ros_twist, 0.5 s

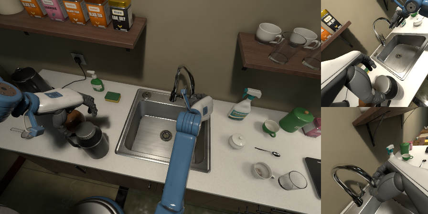R 757 -542 1152, 71 35 -61, 44 -90 0, 16, tips 22 49 176, 31 86 178, 6 87 178, -17 81 173, -39 84 155. L 473 -101 1221, 0 0 -100, -93 36 0, 98, tips 21 -7 177, 33 -126 178, 9 -126 178, -14 -57 94, -30 -55 84. Camera 211 -445 1775, 59 7 -81, 18 -98 6

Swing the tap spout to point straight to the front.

right_twist: {linear: {x: -0.035, y: 0.128, z: 0.000}, angular: {x: -0.01, y: 0.01, z: -0.67}}
right_gripper: {position: 0.001}
right_thumb: {thumb_x: 0.000, thumb_y: -0.004, thumb_z: 0.002}
right_index: {index_x: 0.000, index_y: 0.000, index_z: 0.000}
right_middle: {middle_x: 0.000, middle_y: 0.000, middle_z: 0.000}
right_ring: {ring_x: 0.000, ring_y: 0.000, ring_z: 0.000}
right_little: {little_x: 0.000, little_y: 0.000, little_z: 0.000}
left_twist: {linear: {x: 0.001, y: 0.001, z: 0.000}, angular: {x: 0.00, y: 0.00, z: 0.00}}
left_gripper: {position: 0.098}
left_thumb: {thumb_x: 0.000, thumb_y: 0.000, thumb_z: 0.000}
left_index: {index_x: 0.000, index_y: 0.000, index_z: 0.000}
left_middle: {middle_x: 0.000, middle_y: 0.000, middle_z: 0.000}
left_ring: {ring_x: 0.000, ring_y: 0.000, ring_z: 0.000}
left_little: {little_x: 0.000, little_y: 0.000, little_z: 0.000}
